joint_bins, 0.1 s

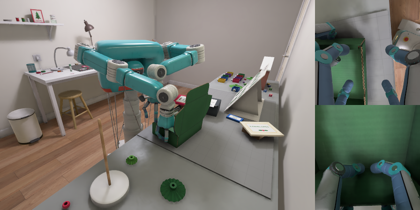R joints 90 -3 -82 16 -85 79 -119, 578 -1 24, 0 1 -100, 90 -43 0, 12, tips 0 -15 121, 16 0 121, 0 10 120, -11 0 121. L joints 94 24 -85 84 -92 75 -36, 475 -4 86, 12 -5 -99, -43 -90 -1, 78, tips 0 46 123, 46 0 124, 0 -45 123, -46 0 123. Torso joints 384. Base. Camera 1085 -282 464, -82 38 -43, 42 91 2

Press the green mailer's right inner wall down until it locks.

128 128 128 128 128 128 128 0 128 128 128 128 128 128 128 128 128 128 128 128 127 128 127 129 127 127 128 158 128 128 128 128 128 128 128 128 128 128 128 128 128 128 128 128
